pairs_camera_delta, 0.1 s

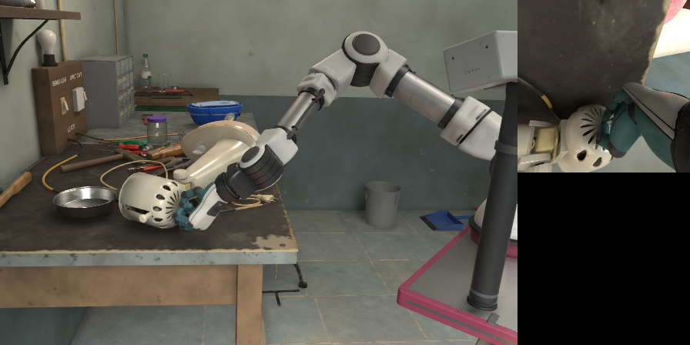R -187 79 1054, -85 -11 52, -22 96 -15, 0, tips 18 37 105, 19 55 107, 6 43 71, -10 40 62. Camera 457, 3 -95 -30

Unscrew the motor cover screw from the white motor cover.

position x=+0 y=-1 z=+0 rotation rx=+1.2 ry=+0.0 rz=-0.6 grip=+1 thumb thumb_x=+0 thumb_y=+1 thumb_z=-1 index index_x=+0 index_y=-4 index_z=-2 middle middle_x=+0 middle_y=+0 middle_z=-2 ring ring_x=+0 ring_y=+0 ring_z=-2
